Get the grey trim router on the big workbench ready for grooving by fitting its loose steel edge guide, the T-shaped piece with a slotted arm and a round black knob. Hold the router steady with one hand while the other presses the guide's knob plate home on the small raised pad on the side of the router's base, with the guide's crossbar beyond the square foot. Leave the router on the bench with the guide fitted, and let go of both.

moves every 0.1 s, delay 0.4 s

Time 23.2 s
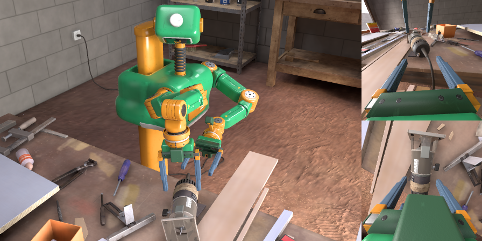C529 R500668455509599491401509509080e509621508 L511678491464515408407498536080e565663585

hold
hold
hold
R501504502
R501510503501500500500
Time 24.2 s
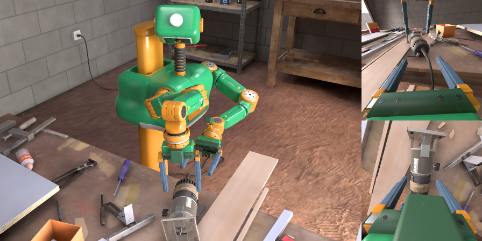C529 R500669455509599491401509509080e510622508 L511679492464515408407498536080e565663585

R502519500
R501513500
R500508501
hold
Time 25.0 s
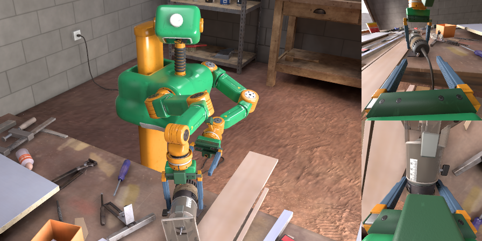C529 R502685455509599494401510510080e514628508 L511679491464515408407498536080e565663585

R500500501500500499460
R499499501500500500490
R499499501500500500490
R499499501500500500490
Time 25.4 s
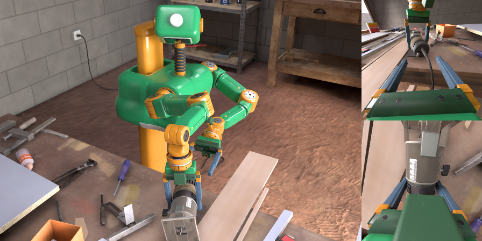C529 R502686455509599494401510510065e514628508 L511679492464515408407498536080e565663585

hold
hold
hold
hold
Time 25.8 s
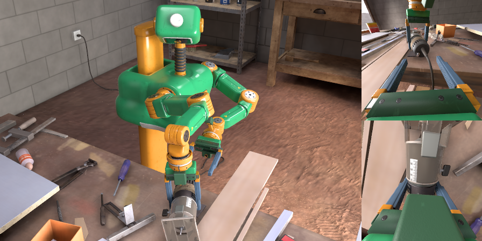C529 R502686455509599494401510510065e514628508 L511679492464515408407498536080e565663585

R499497501
R499495502
R499491504
R500487508499501499500
R502487514499504499500
R503490520499506500500
R503490521500506500500
R503494519500505500500
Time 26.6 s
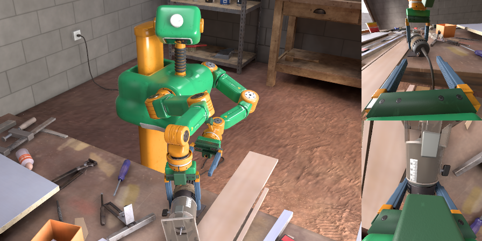C529 R502686455509599494401510510065e514628508 L511679491464515408407498536080e565663585

R502500513 L499499502
R501504507500502500500
R500502504
R500503503500500500515
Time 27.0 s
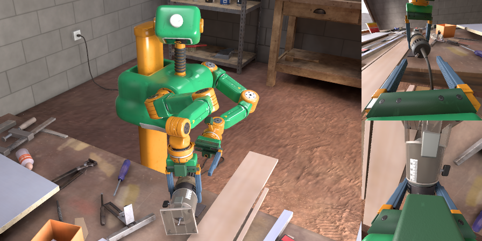C529 R503683462510599492402511517065e518626514 L511679491464515408407498536080e566663585

hold
R499500502
hold
hold
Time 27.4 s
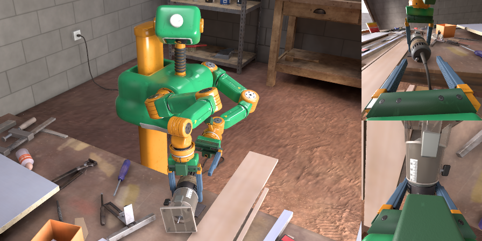C529 R504685464509599493403511521065e521628516 L511679491464515408407498536080e566663585

hold
R500499502
hold
hold
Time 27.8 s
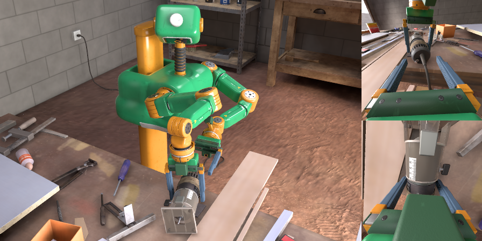C529 R504686465509599492403511520080e520628516 L511678492464515408407498536080e565663585

R499494502
R498488502
R498479503
R497473503
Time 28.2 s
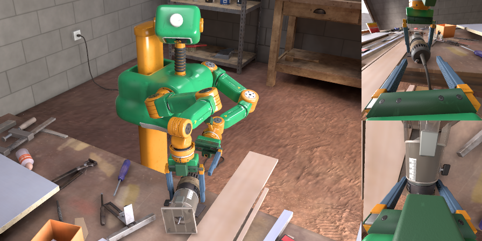C529 R504686465509599493403511520080e520628516 L511678492464515408407498536080e565663585

R495471503499499500500
R491474501497497501500
R482480498492492503500
R474487494486487504472
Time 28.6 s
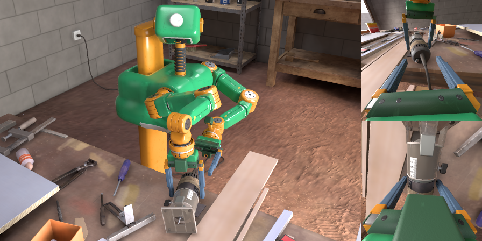C529 R503683465509599492403511520080e520626516 L511679492464515408407498536080e565663585

R468493491482483506500
R465497488480481507500e498491506
R464500488480481507500e494489503
R465500488480481508500
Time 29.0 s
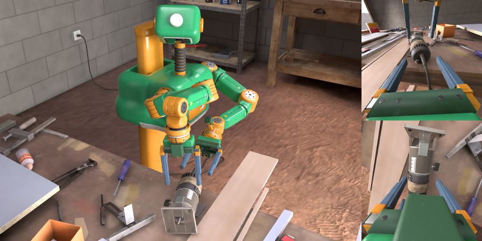C529 R501671465508599489402510516080e517621517 L511679492464515408407498536080e565663585

R465499488479481508500
R465499489479481508500
R465499489479481508500
R465499489479482508500
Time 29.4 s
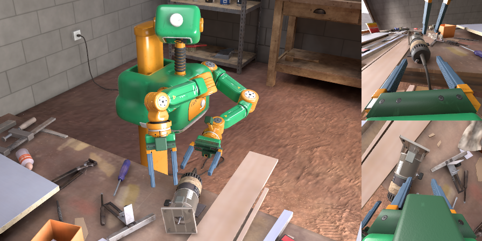C529 R485669460508592462401503486052e516616520 L511678492464515408407498536080e565663585

R467498490480482507500
R470498491481483507500
R478499494486488505500
R488499498492494504500
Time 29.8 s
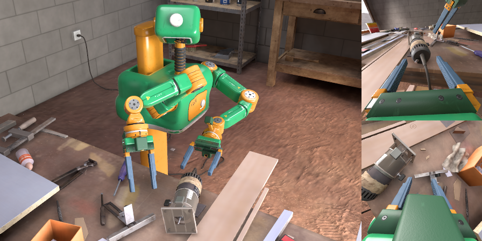C529 R471668454514578439410485460052e506610516 L511678492464515408407498536080e565663585

R495499500
hold
hold
hold
